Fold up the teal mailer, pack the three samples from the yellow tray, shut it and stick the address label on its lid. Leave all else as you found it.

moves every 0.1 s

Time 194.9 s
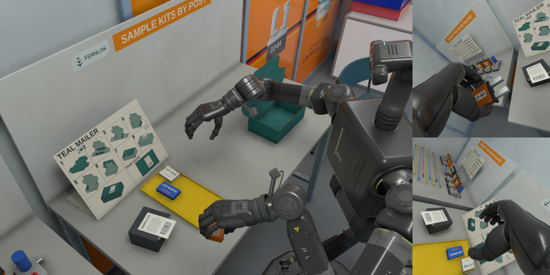C542 R494698475464593489412463471067t515506624i521588625m504588625r487588622l472591609e556704552 L504697384463593504592537491040t515482624i521428625m504427625r487427622l473431609e577714331

hold
hold
R487513502502494497500t500497500i500502500m500503500r500502500l500501500
R473527504504488495500
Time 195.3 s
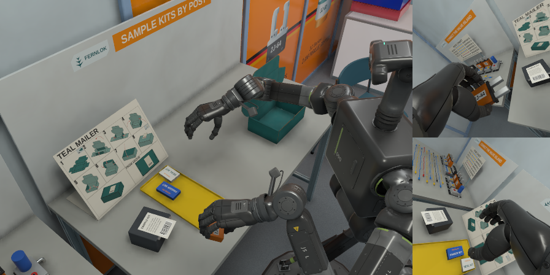C542 R492700476466593489412464468068t515505624i521588625m504588625r487589622l472591608e556704552 L504697384463593504592537491040t515482624i521428625m504427625r487427622l473431609e577714331

R464536506505484493500t500498500i500502500m500502500l500501500
R464536507505484493500l500501500
R464536506506484493500
R465535506506484494500
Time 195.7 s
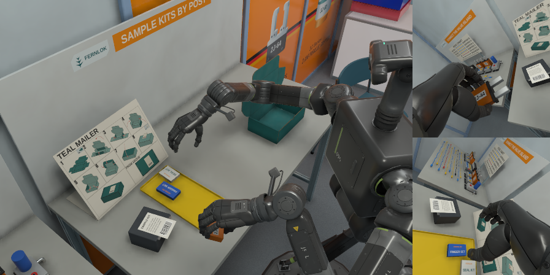C542 R478715479479597490418477447072t515503624i521590625m504590625r487590622l472592608e555707550 L504697384463593503592537491040t515482624i521428625m504427625r487427622l473431609e576714331

R465534505505484494500
R466536505505484494500
R468538504505484494500
R473540504505485494500
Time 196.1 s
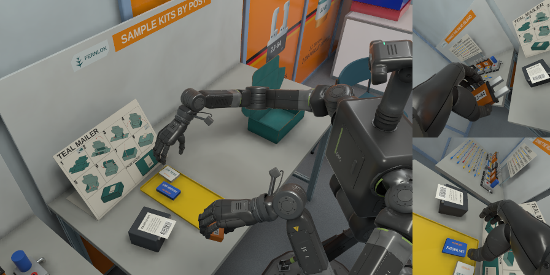C542 R464730482491599493431488428072t515503624i521590625m504590625r487590622l472591608e548707540 L504697384463593503592537491040t515482624i521428625m504427625r487427622l473431609e577714331

R482544503505487495500
R491544502504490497500
R497540501503494498500
R500531501
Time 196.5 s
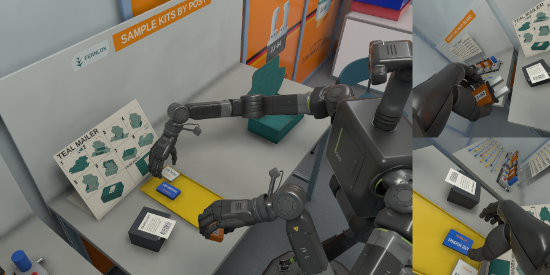C542 R459748483498600497442496419072t515503624i521590625m504590625r487590622l472591608e544710531 L504697384463593504592537491040t515482624i521428625m504427625r487427622l473431609e577714331

R501518501
hold
R501499500
hold
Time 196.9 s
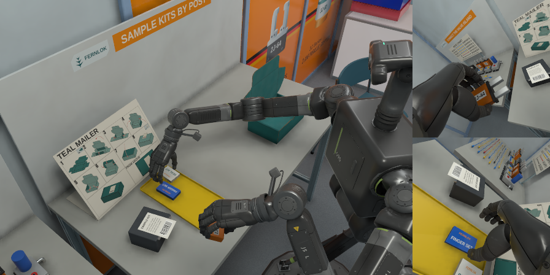C542 R459753483498600497442497418072t515503624i521590625m504590625r487590622l472591608e545712530 L504697384463593504592537491040t515482624i521428625m504427625r487427622l473431609e577714331

hold
R501510500
R501521499
R501529499
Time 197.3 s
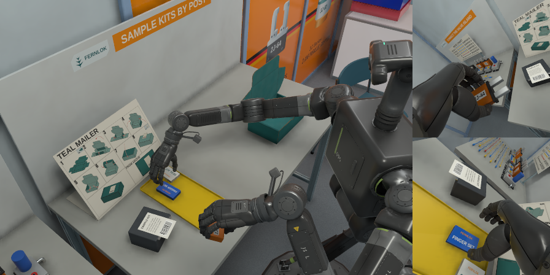C542 R459757483499600497442497419072t515503624i521590625m504590625r487590622l472591608e545714529 L504697384463593504592537491040t515482624i521428625m504427625r487427622l473431609e577714331

R500527499499500501500
R500527500
R501527500
R501524500
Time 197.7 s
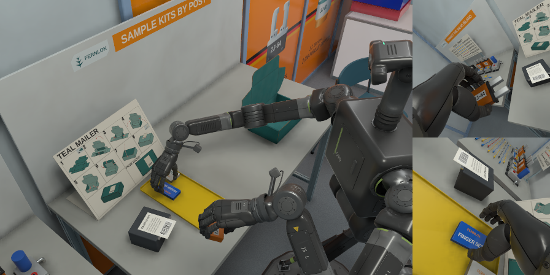C542 R459769483498600497442496419072t515503624i521590625m504590625r487590622l472591608e546718526 L504697384463593504592537491040t515482624i521428625m504427625r487427622l473431609e577714331

R502521499
R501517500
R501515501
R501509500
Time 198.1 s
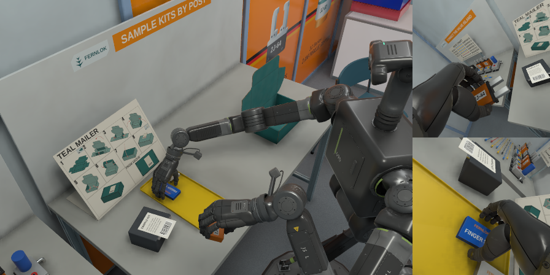C542 R459777483498600497442496419072t515503624i521590625m504590625r487590622l472591608e546721523 L504697384463593504592537491040t515482624i521428625m504427625r487427622l473431609e577714331

hold
hold
Rt500504500i500497500m500497500r500498500l500497501
Rt500509500i500491500m500492500r500493500l500491501
Rt500513500i500488500m500488500r500489500l500488500
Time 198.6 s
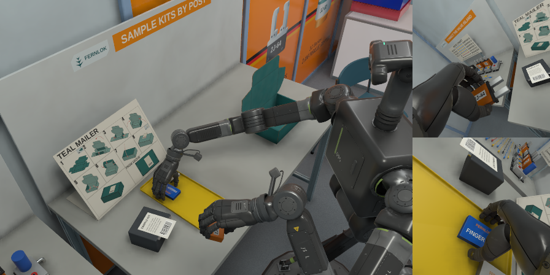C542 R459778482498600497442496419067t515505624i521587625m504587625r487588622l473588610e546721522 L504697384463593504592537491040t515482624i521428625m504427625r487427622l473431609e577714331

Rt500513500i500488500m500488500r500489500 Lt501488499m500503500r501502499
Rt501503500i500499500m500499500l500498499
Rt501509500i500496500m500499500r500495500l500498500
Rt501516498i500493499m500498499r500496500l500497500 Lt500490498r500501500
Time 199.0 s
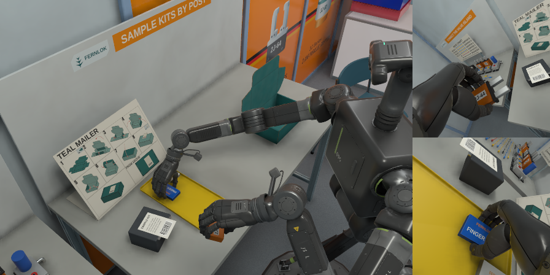C542 R459778483498600497442496419050t515514624i521579625m504580625r487577622l473579609e546721522 L504697384463593504592537491040t515482625i521427625m504427626r488428621l473431609e577714331

Rt502521497i500489499m500494499 Lt500492498i500504499m500502499
Rr500496499 Lt499494499i500503499r499500500
Rt501520496i500487498m500494499l500497500 Lt500495499m500501499
Lt500490499i500505500m500502500r500501500
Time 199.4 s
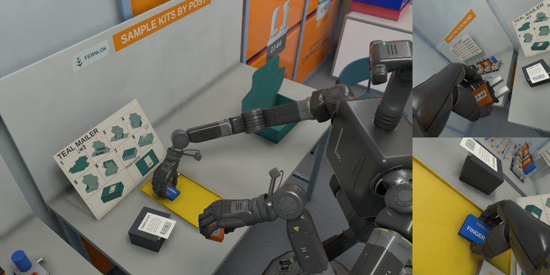C542 R459778483498600497442496418045t515517624i521577626m504577625r487576622l473576609e546721522 L504697384463593504592537491041t515483624i521427625m504427626r487427621l473431609e577714331

Lt501485497i500507499m500503499
Lt501481497i500509499m500505499
Lt500484497i500508498r500502499
Lt500487498m500504499
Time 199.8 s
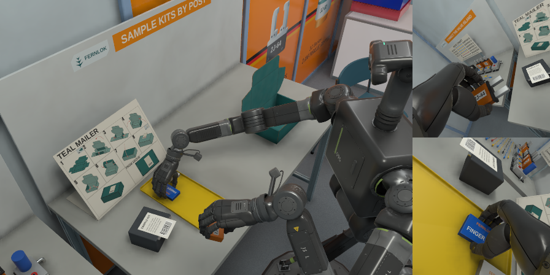C542 R459778483498600497442496418045t515517624i521577625m504577625r487576622l473574609e546721522 L504697384463593504592537491039t515481624i521427626m504427626r487427622l473431609e577714331

Lt500489498i500507498
R501493500 Lt500491499i500505499m500503499r500501500
R501483500e499493508
R501468501 Lt500489498i500506499
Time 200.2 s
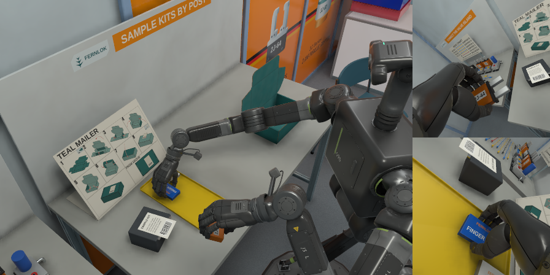C542 R459775482498600497442496418045t516517624i521577625m504577625r487576622l473574609e546720524 L504697384463593504592537491040t515483624i521428625m504428625r487428621l473431609e577714331

R501454501t500519496i500488498 Lt500487498
R501446500
R501443500
R504445499499503501500
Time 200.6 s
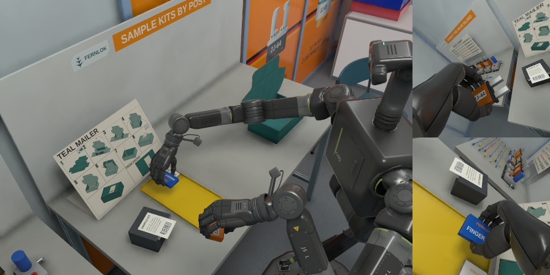C542 R459756482497600497442496419045t516517624i521577625m504577625r487576622l473574609e545713529 L504697384463593504592537491040t515482624i521428625m504427625r487427621l473431609e577714331

R507446500497508504500
R513447500495513506500
R520447500494515506500e513491532
R527451498495515506500
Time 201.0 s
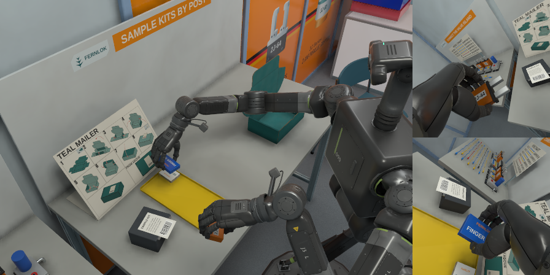C542 R463734482489599493431487429045t516517624i521577625m504577625r487576622l473574609e549709540 L504697384463593504592537491040t515482624i521428625m504427625r487427621l473431609e577714331

R532455497495514506500t499519496i499489498r501497499
R535458496494514506500
R538460496494515506500
R539460495495515506500
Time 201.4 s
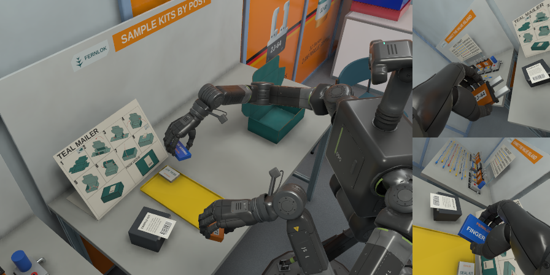C542 R476717480478597489420475446045t515517624i520576625m504577625r488576621l473574609e556707550 L504697384463593504592537491040t515482624i521428625m504427625r487427621l473431609e577714331

R540461495495515506500
R539460495494514506500
R540460495494514505500
R531468497496511504500
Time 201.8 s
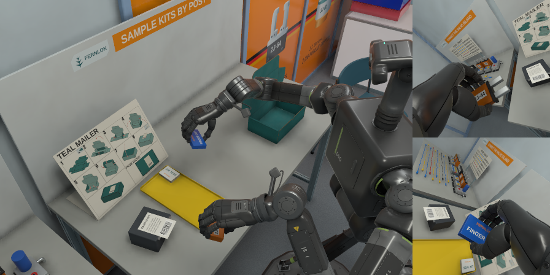C542 R491701477466593488413464465045t515517624i520576625m504577625r488576621l473574609e558704554 L504697384463593504592537491040t515482624i521428625m504427625r487427621l473431609e577714331

R517483498498506502500
R505495499500502500500
hold
hold
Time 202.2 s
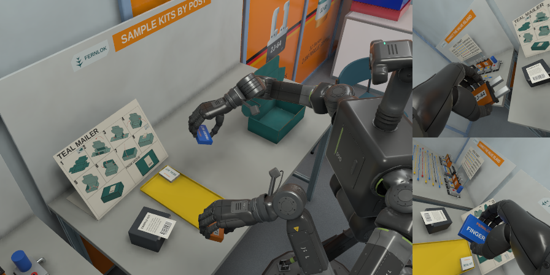C542 R495697477464593488412462471045t515517624i520576625m504577625r488576621l473574609e557703553 L504697384463593504592537491040t515482624i521428625m504427625r487427621l473431609e577714331

hold
B498496494
B494490485
B489483473
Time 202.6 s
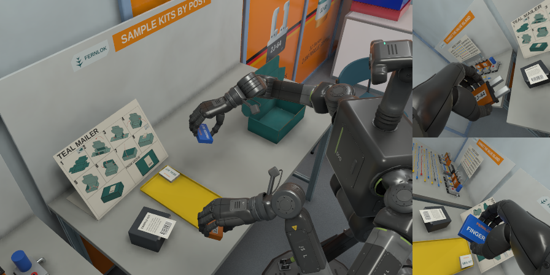C542 R496697480464593490411463472045t515517624i520576625m504577625r488576621l473574609e560703556 L503698387463593505592537489040t515482624i521428625m504427625r487427621l473431609e575714334

B484476462
B479469451
B475464442
B471459434
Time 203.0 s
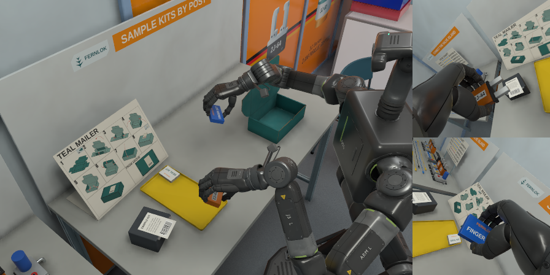C542 R510697510463593494409463485045t515517624i520576625m504577625r488576621l473574609e583703577 L504697417464593509590537477040t515482624i521428625m504427625r487427621l473431609e568714354

B468456428
B466453422
B465452419
B464451418
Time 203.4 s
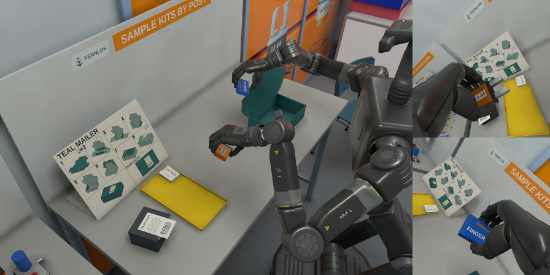C542 R539697553462593502407462505045t515517624i520576625m504577625r488576621l473574609e624703602 L514697464467593517583537458040t515482624i521428625m504427625r487427621l473431609e562714387

B463449417
B464450419
B466453423
Ri500489498r500498500 B468456428
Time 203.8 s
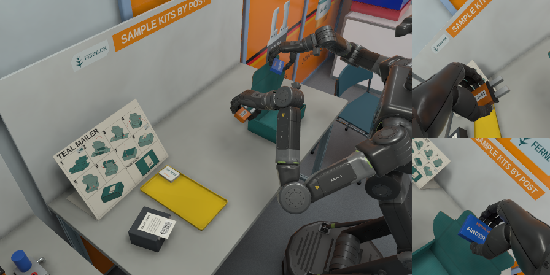C542 R581697591464593510411462526045t515517624i520576625m504577625r488576621l473574609e675703619 L536697510471593524571537440040t515482624i521428625m504427625r487427621l473431609e564714424

B471460434
B475465443
B480471452
B485476462
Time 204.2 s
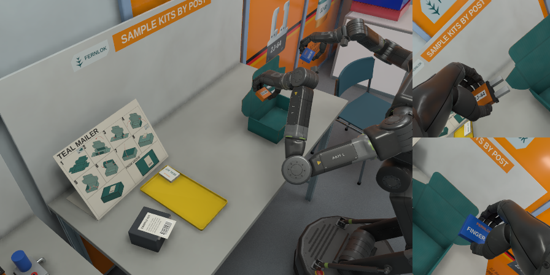C542 R616697612466593517417462541045t514517624i521576625m504577625r488577622l473574609e713703623 L558697540476593528559537429040t515482624i521428625m504427625r487427621l473431609e572714450

B489483473
B494490485
hold
hold
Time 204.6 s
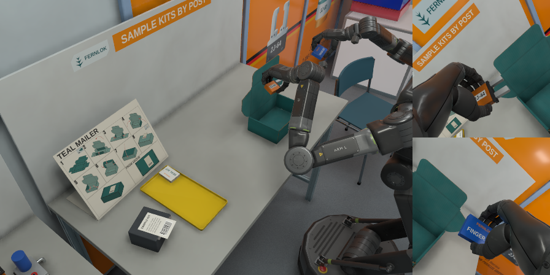C542 R628697617467593518419462545045t514517624i521576625m504577625r488577622l473574609e725703623 L566697548477593530555538426040t515482624i521428625m504427625r487427621l473431609e575714458

Rt501520496r500497500
hold
hold
hold
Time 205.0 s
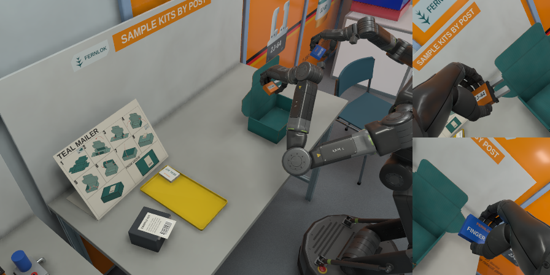C542 R626697617467593519419462545045t514517624i521576625m504577625r487577622l473574609e725703623 L564697548478593530556537426040t515482624i521428625m504427625r487427621l473431609e575714458

hold
hold
hold
L508510517498498498500
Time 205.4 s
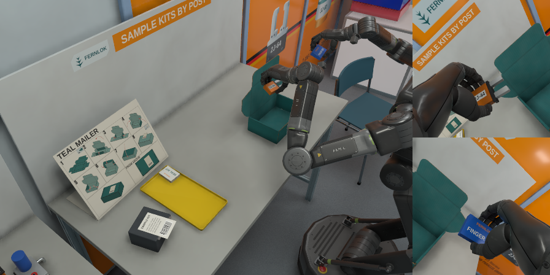C542 R627697617467593518419462545045t514517624i521576625m504577625r487577622l473574609e725703623 L565697548477593530555537426040t515482624i521428625m504427625r487427621l473431609e575714458

L516522536496496495500
L521529548494495494500
L519528547494494494500
L520528546494494494500
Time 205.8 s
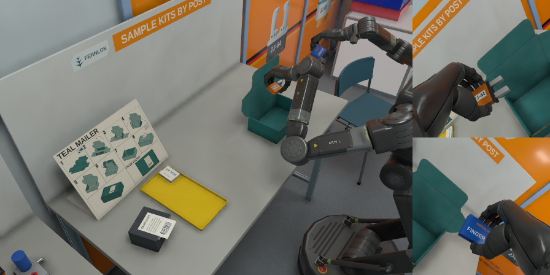C542 R627697617467593518419462545045t514517624i521576625m504577625r487577622l473574609e725703623 L572708564483596521563527427040t515482624i521428625m504427625r487427621l473431609e577717476

L519528545495495494500
L519528544495495495500
Rt502520496 L518528544495495495500
L519529545495495494500e516494540
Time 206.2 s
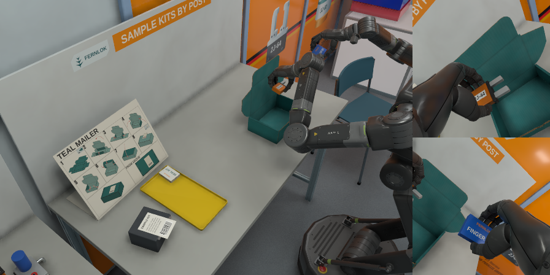C542 R627697617467593519419462545045t515517624i521576625m504577625r487577622l473574609e725703623 L581720582489599512570516430040t515482624i521427625m504427625r487427621l473431609e585718494

L518530544495494494500e514489537
L516532540495494495500e517493534
L514538534496495495500t499488498m501504499e521502530
L509545521498497496500e518512515
